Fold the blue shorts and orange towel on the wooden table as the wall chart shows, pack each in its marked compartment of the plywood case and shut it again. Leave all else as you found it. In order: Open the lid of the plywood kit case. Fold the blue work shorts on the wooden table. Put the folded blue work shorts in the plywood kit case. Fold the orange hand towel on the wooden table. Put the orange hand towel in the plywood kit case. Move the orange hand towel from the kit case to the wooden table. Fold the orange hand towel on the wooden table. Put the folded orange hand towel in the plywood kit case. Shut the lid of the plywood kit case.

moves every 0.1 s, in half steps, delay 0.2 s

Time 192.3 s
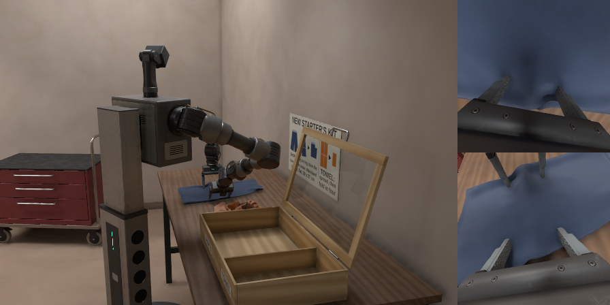C512 R486678779483570569597500523093e543602692 L475680823500600500403500477093e425577831

R503508499497500501490 L499508502500500500490
hold
R502508501498500499490 L499508502499500502490
hold
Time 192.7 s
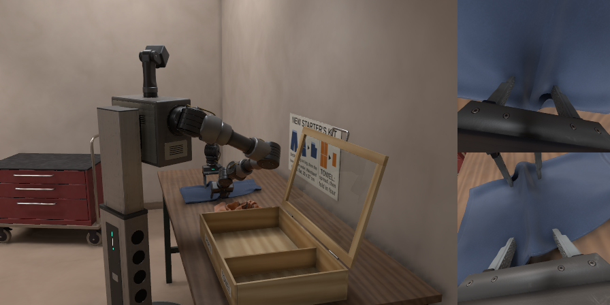C512 R486678779483570569597501523075e543603692 L475680823500600500403500477075e425577831

R501508498498500499490 L500508500500500500490
hold
R503508499497500501490 L497508501500500500490
hold
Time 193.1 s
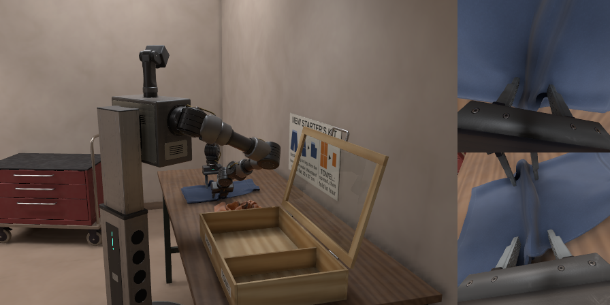C512 R486678779483570570597500523056e543603692 L475680823500600500403500477056e425577832

R503508499498500499490 L499508502499500502490
hold
R500508500498500499490 L499508502499500502490
L499508502500500500500
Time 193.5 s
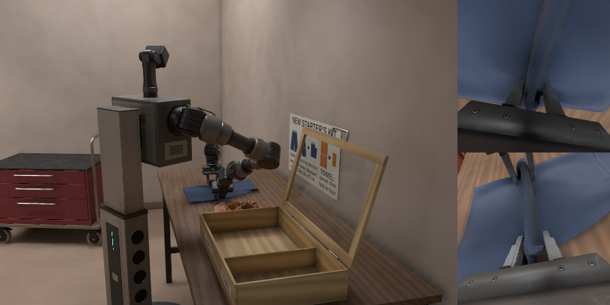C512 R486678779483570570597500523038e543603692 L475680823500600500403500477038e425577832

L497508501500500500497
hold
R500508500497500501490 L499510502499500502492
L500508500
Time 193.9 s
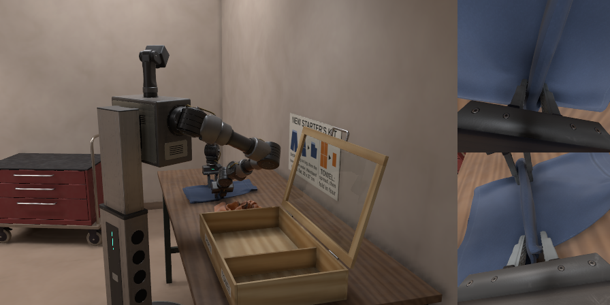C512 R486678779483570570597500523029e543603692 L475680823500600500403500477027e425577832

L497508501500500500497
hold
R501508498498500499490 L497508501500500500490
hold
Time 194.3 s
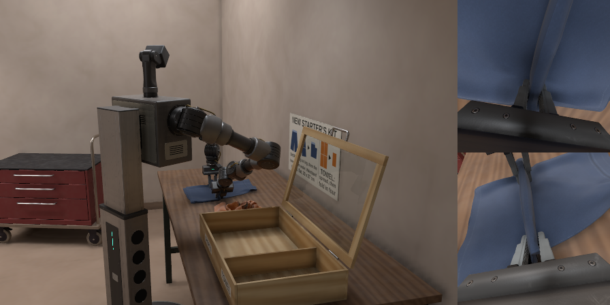C512 R486678779483570570597500523020e543603692 L475680823501600500403501477019e425577832

R500510500497500501493 L500508500499500502493
R500510500497500501493 L500508500499500502493
R500508500497498501495 L502508501499500502493
R500508500497498501495
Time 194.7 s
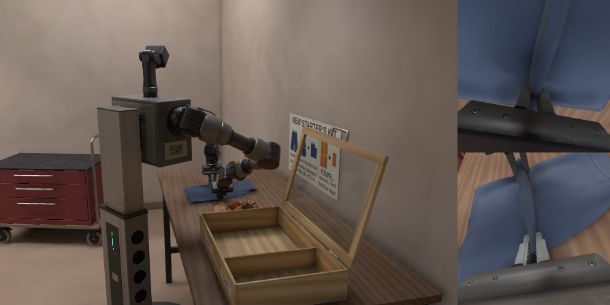C512 R486678779484570570597500523011e543603692 L475680823500600500403500477014e425577832

R500508500497500501495
hold
hold
hold
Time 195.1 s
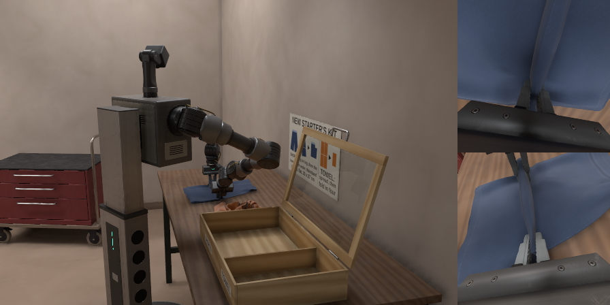C512 R486678779483570569597500523010e543602692 L475680823499600500403499477014e425577831

hold
R500510500
L500510500
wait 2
R500502500 L502502501
R501494498 L500494500e502488501
R502482501 L501482503
R502468501 L500468500
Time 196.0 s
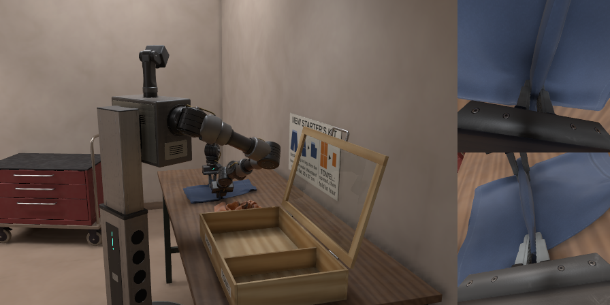C512 R486678779483570569597500523010e543603692 L475679823499600500403499477013e425577831

R500458500 L500458500
R498452499 L498454499
R498452499 L500452500
R500454500 L500454500500500500500
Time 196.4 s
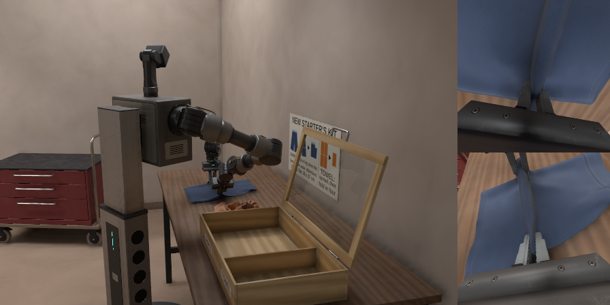C512 R486670779483571569597500523010e545597693 L475672823500600500403500477012e424571833

R500452500e512460511 L502450501
R500452500 L500452500
R498456499 L497456501
R500464500 L498464499
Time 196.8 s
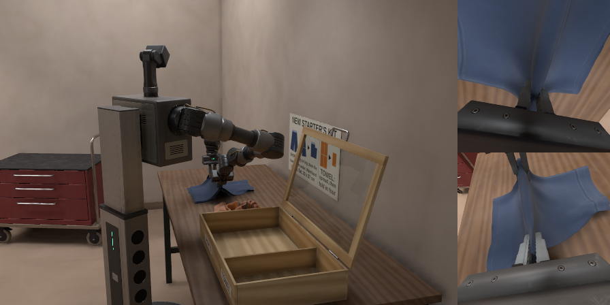C512 R486662779483571569597500523010e547592694 L476664823500600500403500477012e423567834

R502472501 L500470500
R500478500 L500480500
L500490500
L500496500
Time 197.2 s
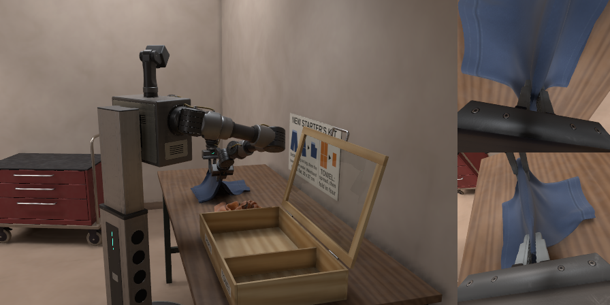C512 R486654779483571569597500523010e548585695 L475656823500600500403500477012e422561835

hold
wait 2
R500492500 L498492499
R500482500 L498484499
R500470500 L500472500
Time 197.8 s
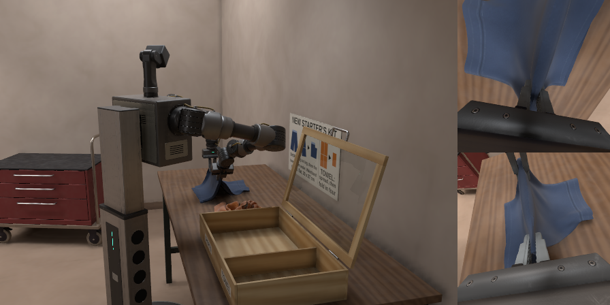C512 R486654779483571569597500523010e548584695 L475656823500600500403500477012e422561835

R498462499 L500462500
R498454499 L500452500e498460499
R500450500 L500448500e496452499
R500450500 L498450499e499446494
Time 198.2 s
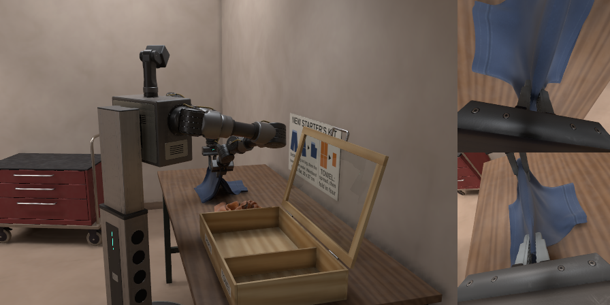C512 R486648779483571569597500523010e549578697 L475650823500600500403500477012e421556836

R499458497 L498458499e499456494
R500466500 L500466500
R500478500 L500478500
R500488500 L500488500
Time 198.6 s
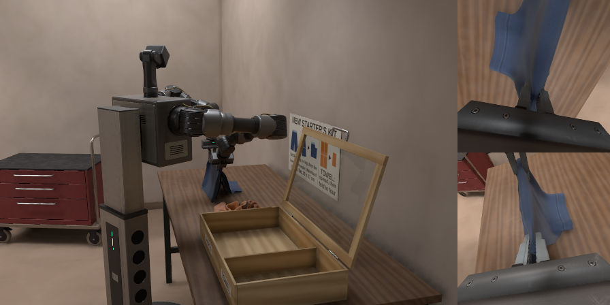C512 R486640779483571569597500523010e550571698 L475641823500600500403500477012e421548835

L500494500
hold
hold
hold
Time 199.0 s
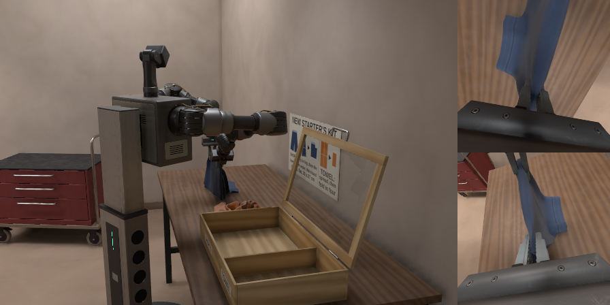C512 R486637779483571569597500523010e550568698 L475638823500600500403500477012e420546835

R498492499 L500494500
R500484500 L500486500
R500474500 L498474499
R498468499e498464506 L498466499
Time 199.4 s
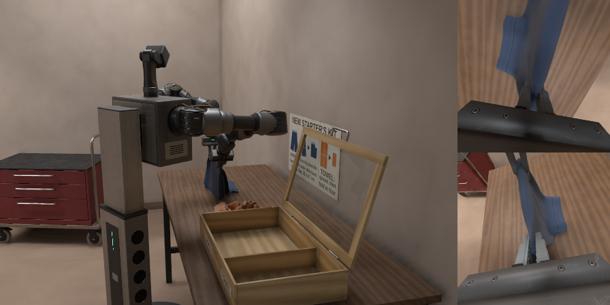C512 R486636779483571569597500523010e550568698 L475638823500600500403500477012e420546835

R498458499e498452506 L500458500e495462494
R498454499e498450506 L500454500e499450487
R500452500e498450503 L500450500e495452489
R499454497 L498452499e493462493
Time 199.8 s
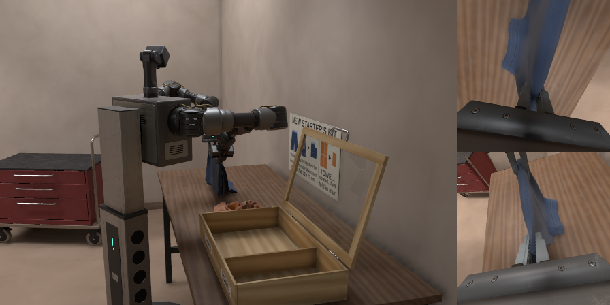C512 R486629779483571569597500523010e550559700 L475631823500600500403500477012e419539834

R500456500 L498456499
R500462500 L500462500
R500472500 L500472500
R500480500 L500480500
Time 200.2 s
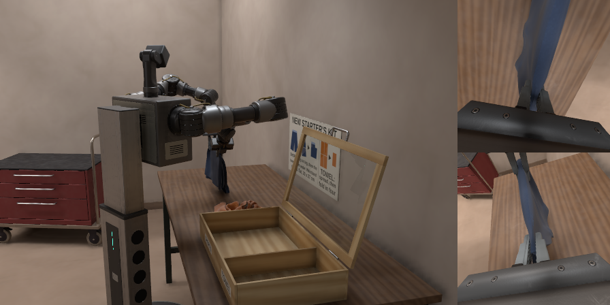C512 R486621779483571569597500523010e549552700 L475623823500600500403500477012e418533833

R500488500 L500488500
hold
hold
hold
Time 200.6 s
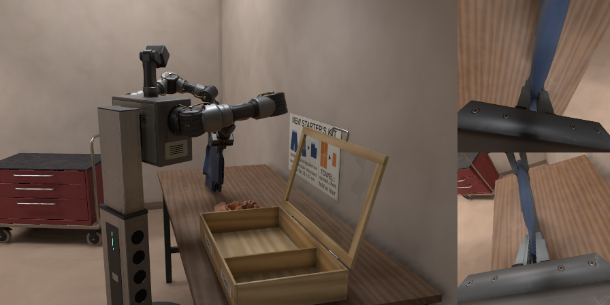C512 R486617779483571569597500523010e549548700 L475618823500600500403500477012e418531832

hold
hold
hold
hold
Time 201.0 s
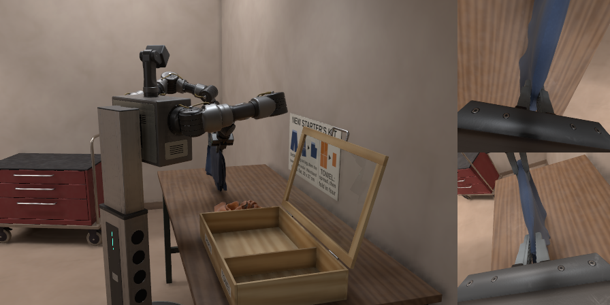C512 R486617779483571569597500523010e549548700 L475618823500600500403500477012e418530832

hold
hold
hold
hold
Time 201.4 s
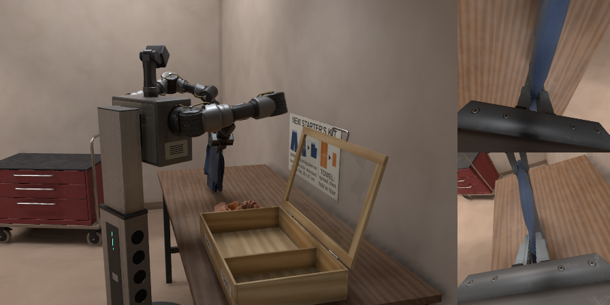C512 R486617779483571569597500523010e549548700 L475618823500600500403500477012e418531832

hold
hold
hold
hold
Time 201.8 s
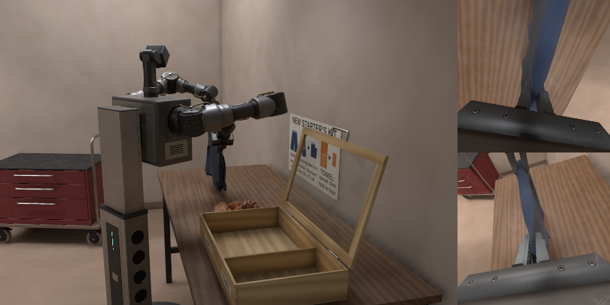C512 R486617779483571569597500523010e549548700 L475618823500600500403500477012e418531832

hold
hold
hold
hold
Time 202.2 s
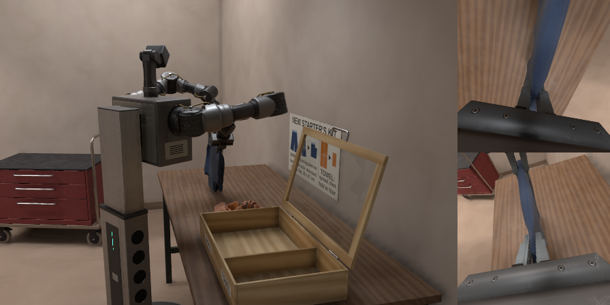C512 R486617779483571569597500523010e549548700 L475618823500600500403500477012e418531832

hold
hold
hold
hold
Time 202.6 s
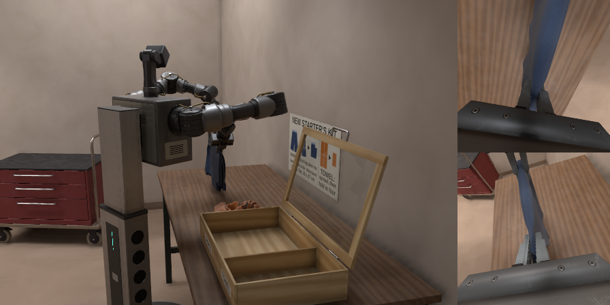C512 R486617779483571569597500523010e549548700 L475618823500600500403500477012e418531832

hold
hold
hold
hold
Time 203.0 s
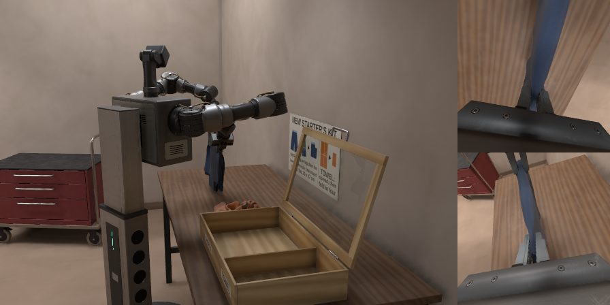C512 R486617779483571569597500523010e549548700 L475618823500600500403500477012e418531832

hold
hold
hold
hold
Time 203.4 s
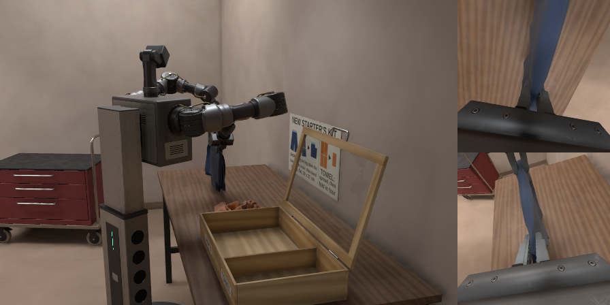C512 R486617779483571569597500523010e549548700 L475618823500600500403500477012e418531832

hold
hold
hold
R501490496 L499490497500498500500
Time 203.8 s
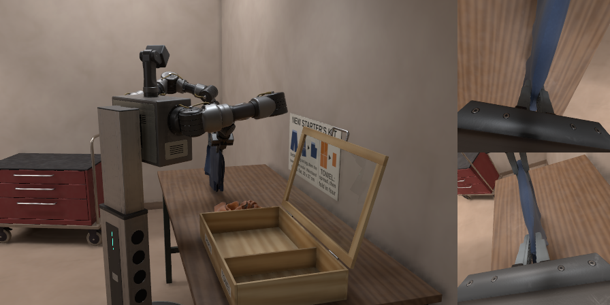C512 R486617779483571569597500523010e549548700 L475618823500600500403500477012e418531832

R503482492501498498500 L499480494501498498500e496478492
R507468490501496498500 L498468489501496498500e492462487
R507460486501494498500 L497460483502494497500e488460489
R510452482499494497500 L496452478501490496500e486464493
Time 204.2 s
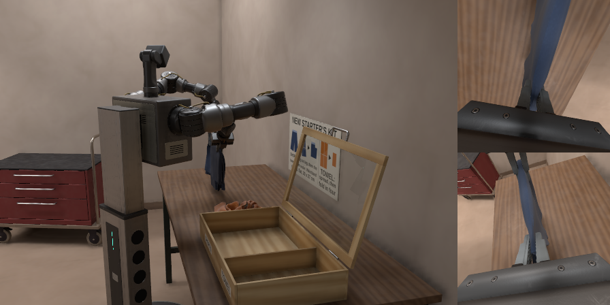C512 R486615779483571569597500524010e549546699 L475617823500600500403500476012e417529831

R515450479501490496500 L495450472501486496500
R520452475501486496500 L494452467501482496500
R525456471502484497500 L495456462501480496500e489464485
R529460469502482497500 L495460455502478497500e490456479
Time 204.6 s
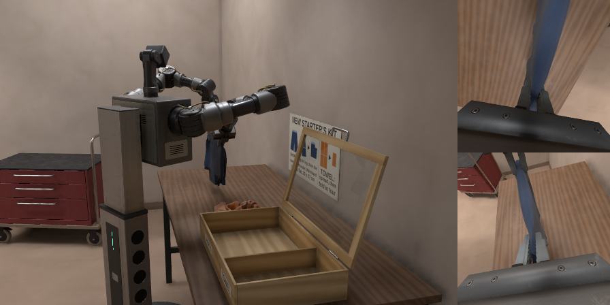C512 R488606776482571568596498528010e550539693 L475608819503600501405503470012e415522830

R531466466502478497500 L494464449503476495500e495462479
R530466467502478497500 L493466447503474495500e497472483
R529468469502478497500 L494468449502474494500e501478484
R529468472502478497500 L494468449502474497500e505474479
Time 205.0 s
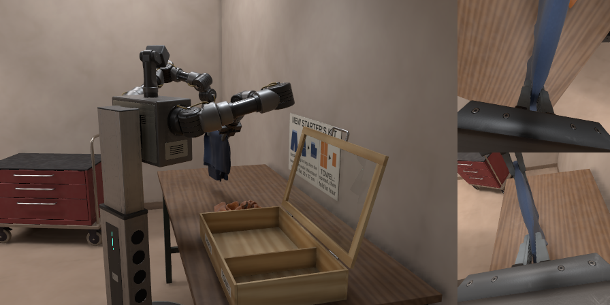C512 R494599770475571566592495540010e553537679 L474600810506600503411507456012e413514826

R529468472502478497500 L495468448502474497500e508472474
R527470472502480497500 L496470449502476497500e508464467
R523474474501482498500 L499474456502480497500e503458463
R517480483501486498500 L497480466502484497500
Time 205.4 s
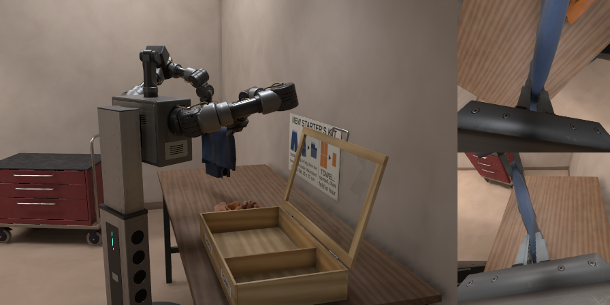C512 R501591763466570563583492555010e555537664 L473593799509599507422511438012e414507820

R511486491501490498500 L496486478501490498500
R505494496 L498492489
L499498497500498500500
hold
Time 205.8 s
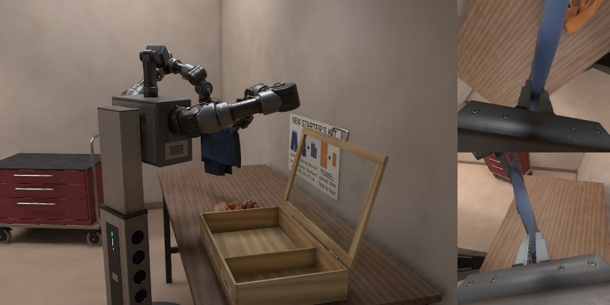C512 R504588760461570560578490562010e555536660 L472590792510599510428514432012e414503816

hold
R498498499
hold
hold
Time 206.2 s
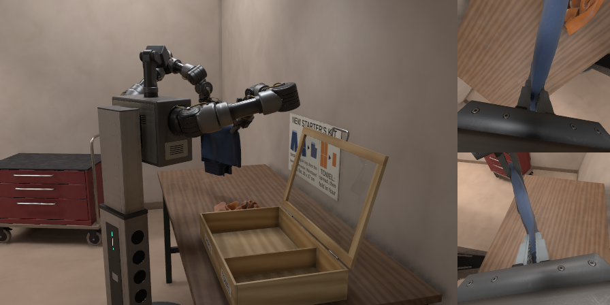C512 R504588760461570560578490562010e555536660 L473590792510599510429514431012e415503816

B497500500
B488500500
B475500500
B462500500
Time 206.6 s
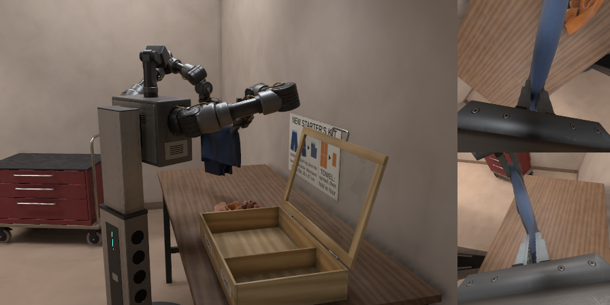C512 R504588759461570560578491562010e553536658 L472590792510599510429514431012e413503815

B453500500
B444500500
B439500500
B435500499
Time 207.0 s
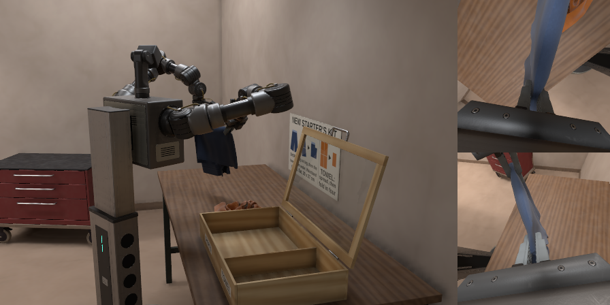C512 R494588750461570560578491562010e544536649 L462590782509599510429513431012e404503806

B434500499
L498498499 B436500500
B441500500
B447500500
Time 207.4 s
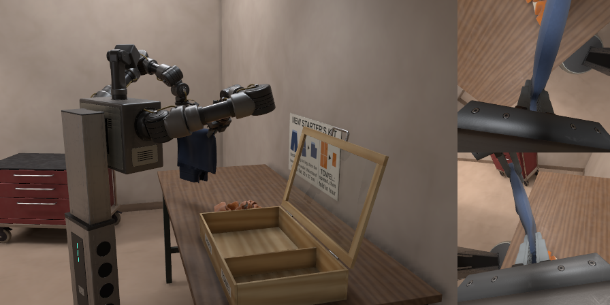C512 R474588730461570560578491562010e525536630 L443590763510599510429514431012e385503787

B456500500
B467500500
B480500500
B492500499
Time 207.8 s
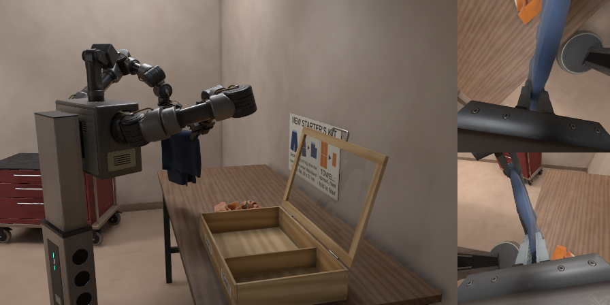C512 R457587714461570560578490562010e508536614 L426589746510599510429514431012e368503771

B499500495
B501500487
B501500478
R499498494 L499496494 B500500469
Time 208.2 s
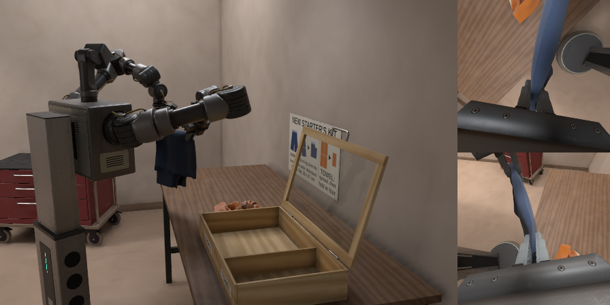C512 R454588710462570560578490561010e504536610 L423589743510599510429514431012e365503767

B500500461
B500500453
R502500497 B500500447
R503500499 B500500440
